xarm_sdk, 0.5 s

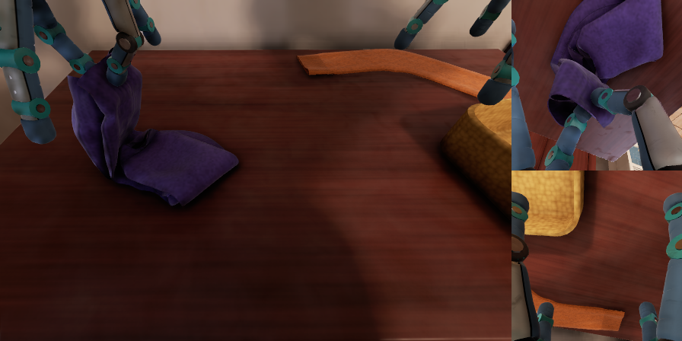R 380 -222 887, 0 -1 -100, 47 88 -1, 126, tips 0 -73 123, 73 0 123, 0 72 123, -73 0 123. L 356 133 878, 0 0 -100, -21 -98 0, 0, tips 0 3 120, 81 0 119, 0 -11 122, -81 0 119. Base. Head 0 51. Camera 153 0 988, 63 0 -78, 0 -100 0
right.set_servo_cartesian([380.4, -221.8, 886.7, -179.4, 0.2, 152.2])
right.set_gripper_position(850)
right.move_thumb(0.0, -73.3, 123.4)
right.move_index(72.6, 0.0, 123.4)
right.move_middle(0.0, 72.5, 123.0)
right.move_ring(-73.1, 0.0, 122.9)
left.set_servo_cartesian([355.9, 132.7, 877.8, 179.9, 0.1, -12.1])
left.set_gripper_position(1)
left.move_thumb(0.0, 3.0, 120.1)
left.move_index(81.1, 0.0, 119.2)
left.move_middle(0.0, -10.5, 122.2)
left.move_ring(-81.0, 0.0, 119.1)
base.move(0.0, 0.0, 0.0)
head.move(-0.1, 51.0)

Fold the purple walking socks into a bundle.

right.set_servo_cartesian([380.5, -221.8, 886.5, -179.4, 0.2, 152.2])
right.move_thumb(0.0, -72.6, 123.7)
right.move_index(72.7, 0.0, 123.0)
right.move_middle(0.0, 72.4, 123.1)
right.move_ring(-72.5, 0.0, 122.6)
left.set_servo_cartesian([329.2, 62.9, 835.7, 179.4, -0.1, -20.7])
left.set_gripper_position(0)
left.move_thumb(0.0, -4.7, 115.2)
left.move_index(81.4, 0.0, 119.0)
left.move_middle(0.0, 3.6, 113.8)
left.move_ring(-81.1, 0.0, 119.0)
base.move(-0.1, 0.0, 0.0)
